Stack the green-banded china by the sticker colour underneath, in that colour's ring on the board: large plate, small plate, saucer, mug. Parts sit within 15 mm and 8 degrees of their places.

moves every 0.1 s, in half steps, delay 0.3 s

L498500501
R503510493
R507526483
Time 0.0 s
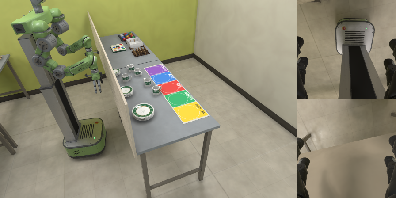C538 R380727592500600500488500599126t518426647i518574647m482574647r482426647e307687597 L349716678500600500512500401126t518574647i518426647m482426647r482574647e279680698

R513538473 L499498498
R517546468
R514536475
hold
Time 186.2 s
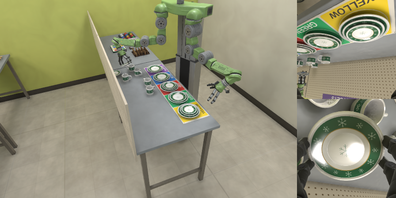C538 R424740722532591474579460454106t519438648i518559647m482560647r482438647e481685732 L608738558435574514479500402126t519601627i518398629m482398628r482602629e611684615

hold
hold
R516500478500496503500
R532502452500490507500e539504479 Le500502500
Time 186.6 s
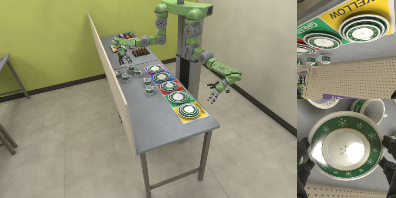C538 R425740722532591474579460454106t519438648i518559647m482560647r482438647e482685732 L609738558435574514479500402126t519601627i518398629m482398628r482602629e611684615

R544504431500486510500
R551504419500484510500
R556508410500482510500
R557506408501480512500
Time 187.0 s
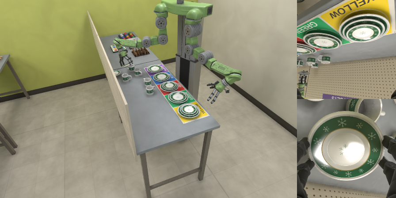C538 R429740715530592476583463458106t519438648i518559647m482560647r482438647e486686730 L608738558435574514479500402126t519601627i518398629m482398628r482602629e611684615

R560508408501480512500t499506501r500516502
R562508411498480511500
R569508418498478511500
R578508427501476512500
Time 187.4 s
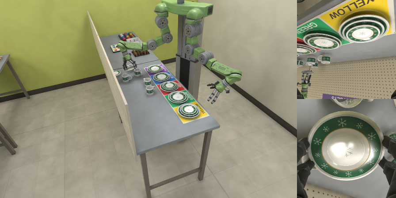C538 R441742695524595481591471470106t519438648i518559647m482560647r482438647e498692724 L609738558435574514479500402126t519601627i518398629m482398628r482602629e611684615

R590508443501476512500
R601508459501474512500
R608510482501474512500
R607510502503474510500
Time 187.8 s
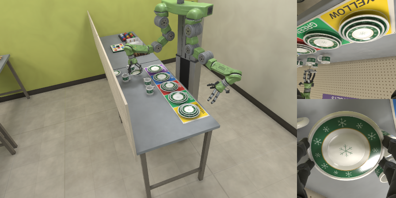C538 R459744676517598487597481488106t518438648i518559647m482560647r482438647e514699722 L609738558435574514479500402126t519601627i518398629m482398628r482602629e611684615

R605510523504476509500
R604510536504476509500
R602508543503478508500
R601508545505480507500
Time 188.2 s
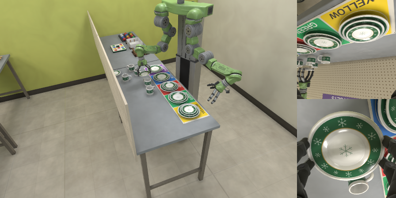C538 R479746674510599491599490504106t518438648i518559647m482560647r482438647e525702729 L609738558435574514479500402126t519601627i518398629m482398628r482602629e611684615

R600510547505480507500e519506592 Le500498500
R597512546505480507500
R586528544505482504500
R570544536505484504500
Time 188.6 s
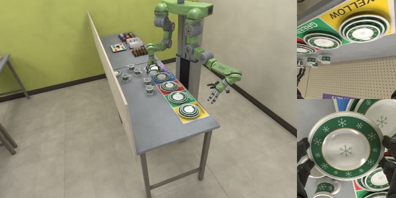C538 R501748683504600496598497520106t518438648i518559647m482560647r482439647e538701747 L609738558434574514478500402126t519601627i518398629m482398628r482602629e611684615

R545556522504490502500
R521558509
R508548504
R501534502t500504501i500492501m500489502r500512502
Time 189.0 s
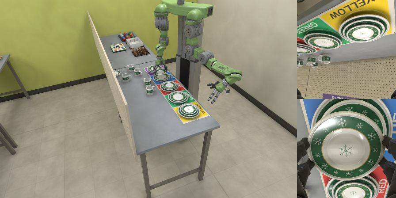C538 R519757691499600500594501533106t518438648i518559647m482560647r482439647e531703767 L609738558434574514479500402126t519601627i518398629m482398628r482602629e611684615

R498516501t500501501i500497501m500496501r500504501
R500504503t500499500i500501500m500501500r500499500
R500500503t500499500i500501500m500501500r500499500
Rt500498500i500502500m500502500r500499500
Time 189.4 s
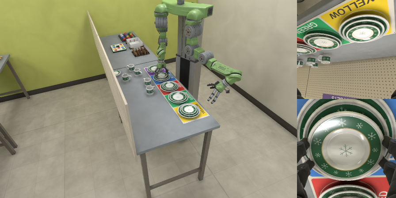C538 R520765692500600500594500533106t518437648i518559647m482560647r482438647e530704768 L609738558435574514479500402126t519601627i518398629m482398628r482602629e611684615

Rt500498500i500502500m500502500r500498500
Rt500497500i500504500m500503500r500497500
Rt500498499i500504500m500504500
Rm500504500
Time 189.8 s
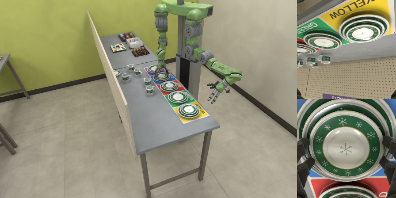C538 R520765692500600500594500533111t518435648i518562647m482562647r482436647e531705768 L609738558434574514479500402126t519601627i518398629m482398628r482602629e611684615

Ri500502499r500499500
hold
hold
Ri500501500
hold
R498500501
R496500501
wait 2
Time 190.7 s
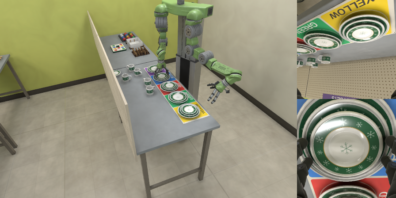C538 R520765692500600500594500533119t518432647i518568647m482568647r482432647e531705768 L609738558434574514479500402126t519601627i518398629m482398628r482602629e611684615

R500500503500498500500
hold
R498486501
R498464501e500500497
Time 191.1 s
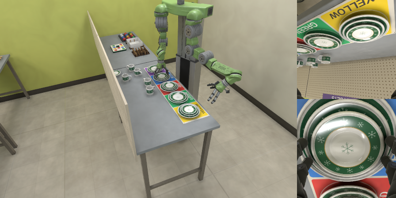C538 R520765692500600500594500533119t518432647i518568647m482568647r482432647e531705768 L609738558434574514479500402126t519601627i518398629m482398628r482602629e611684615

R492440499500502500500e506504488
R478424494500504500500e514504475
R454430484500510500500t500496500i500504500m500504500r500496500
R425452475500514500500
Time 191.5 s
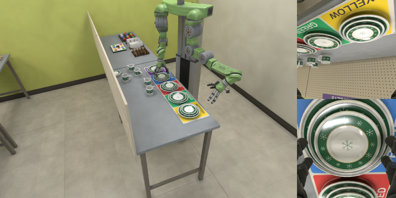C538 R519758692500600500594500533119t518432647i518568647m482568647r482432647e532705767 L609738558435574514479500402126t519601627i518398629m482398628r482602629e611684615

R405476470500518500500
R398492467500520500500
R395500467501520502500
R392502467501520502500
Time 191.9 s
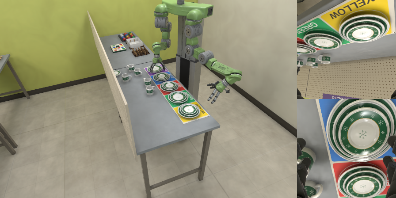C538 R505747687500600500597500524126t518428647i518572647m482572647r482428647e538705753 L609738558434574514479500402126t519601627i518398629m482398628r482602629e611684615

R392502467500520503500
R392502467500520503500
R392502469500520503500
R393500474500522503500
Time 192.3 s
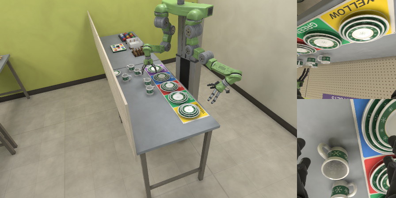C538 R485747680501600500599499511126t518428647i518572647m482572647r482428647e534706739 L609738558435574514479500402126t519601627i518398629m482398628r482602629e611684615

R392502484500522503500
R390502495500522503500
R391502509500524503500
R393502523498524501500
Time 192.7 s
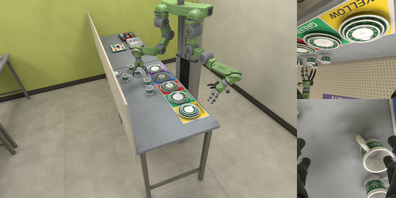C538 R459748674501600500600499493126t518428647i518572647m482572647r482428647e516707721 L609738558435574514479500402126t519601627i518398629m482398628r482602629e610684615

R398502539500524503500
R404502552500524503500
R411502564500522503500
R416502572500522503500
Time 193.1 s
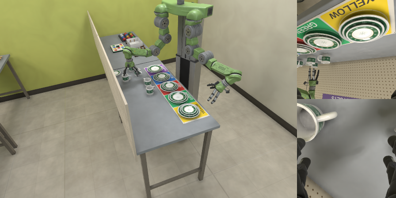C538 R439748677501600500598499478126t518428647i518572647m482572647r482428647e504705715 L609738558435574514479500402126t519601627i518398629m482398628r482602629e611684615

R421502579500522503500
R425502581501520502500
R426502582501520502500
R426502582501520502500
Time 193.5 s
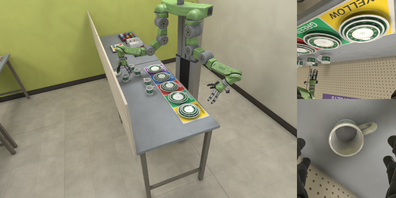C538 R418749693501600499592499460126t518428647i518572647m482572647r482428647e489703717 L609738558434574514479500402126t519601627i518398629m482398628r482602629e611684615

R427502584501520502500
R429500583500520503500
R429508580500520503500
R433522575501518502500
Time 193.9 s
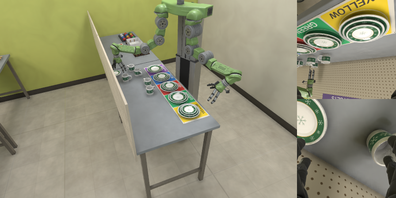C538 R404749709501600500586499449126t518428647i518572647m482572647r482428647e480700720 L609738558434574514479500402126t519601627i518398629m482398628r482602629e611684615

R451540555501514502500
R474556529
R494552509
R500526500
